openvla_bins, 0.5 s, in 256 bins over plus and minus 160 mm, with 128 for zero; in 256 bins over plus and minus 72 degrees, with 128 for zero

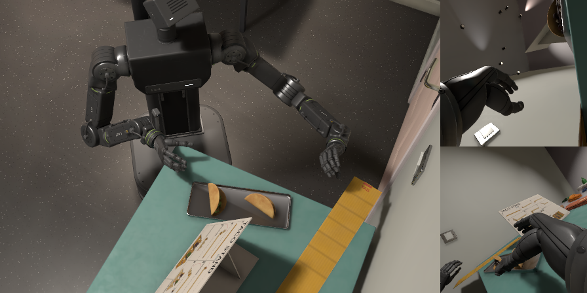R -103 22 1700, 97 22 -7, -19 58 -79, 81, tips 13 -10 103, 18 89 104, 3 90 105, -11 90 102, -24 88 86. L 353 87 1684, 18 81 -56, 72 28 63, 25, tips 13 -21 104, 18 -59 105, 3 -59 105, -10 -59 102, -23 -60 92. Base. Camera 1592, 0 -50 -87

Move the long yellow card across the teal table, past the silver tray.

128 128 128 128 128 128 255 128 128 128 128 128 128 128 128 128 128 128 128 128 128 128 136 155 174 118 89 152 82 128 128 128 128 128 128 128 128 128 128 128 128 128 128 128 128 128 128
